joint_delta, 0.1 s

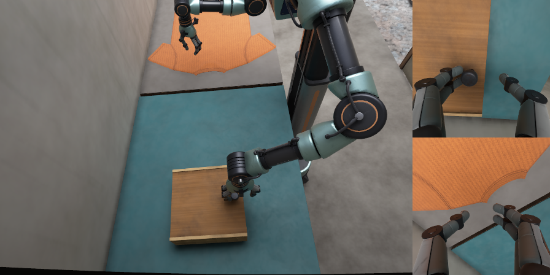R joints 1 3 100 3 -101 -143, 424 -250 152, 0 0 -100, -80 60 0, 42, tips 0 -30 146, 12 29 147, -12 29 147. L joints -31 61 93 59 -60 1, 285 529 119, 0 0 -100, -100 4 0, 64, tips 0 41 146, 12 -40 147, -12 -40 146. Torso joints 923. Base. Camera 314 830 1013, 7 -53 -85, -99 7 -13

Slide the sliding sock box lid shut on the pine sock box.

R499500501500500500499t500500500i500500500m500499500 L489509504506509505499t500499500i500500500m500503500 B500500500
